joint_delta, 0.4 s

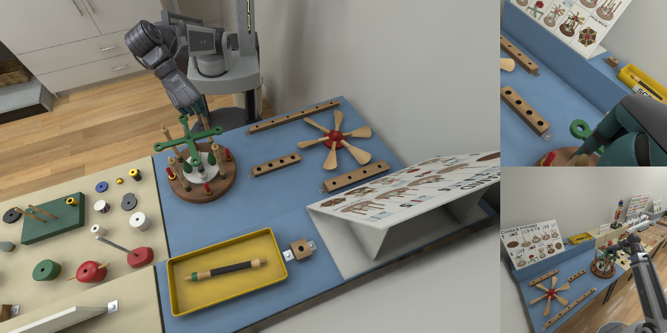R joints 13 120 28 33 -97 -29, 543 5 1035, -11 18 -98, 86 51 0, 1, tips 15 31 122, 16 61 122, 7 33 71, -8 29 64, -17 31 57. Torso joints 470. Base. Camera 1079 143 1549, -53 0 -85, 7 100 -5

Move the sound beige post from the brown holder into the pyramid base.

R499491496499508495499t501511497i501492498m500499500r500500499l501499502 B500500500
